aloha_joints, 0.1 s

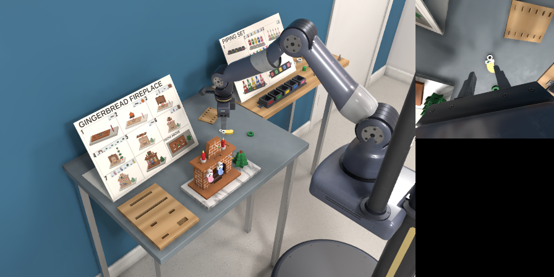R joints -14 58 67 -6 56 155, 600 117 68, 1 -8 -100, 67 -74 7, 43. Torso joints 593. Base. Camera -286 1085 1060, 55 -54 -63, -70 -71 0
[-0.247, 1.011, 1.162, -0.102, 0.975, 2.713, 0.39, 0.593, 0.000, 0.000, 0.000]

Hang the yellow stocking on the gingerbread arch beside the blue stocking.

[-0.193, 1.050, 1.119, -0.019, 0.970, 2.710, 0.39, 0.593, 0.000, 0.000, 0.000]
